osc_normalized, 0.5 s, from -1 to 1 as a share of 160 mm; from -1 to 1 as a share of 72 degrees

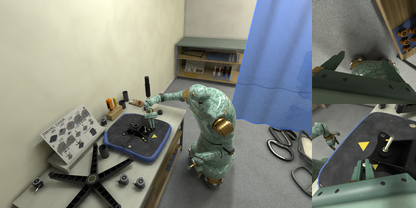R 604 -152 740, 11 70 -70, 99 -10 6, 9. L 365 195 428, -1 -15 -99, -8 -98 15, 110. Base. Camera 940 914 1745, -28 -78 -57, -93 37 -5

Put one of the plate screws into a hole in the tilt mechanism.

[-0.001, 0.009, -0.059, 0.000, 0.000, 0.000, 0.88, 0.000, 0.000, 0.000, 0.000, 0.000, 0.000, -1.00, 0.000, 0.000, 0.000]
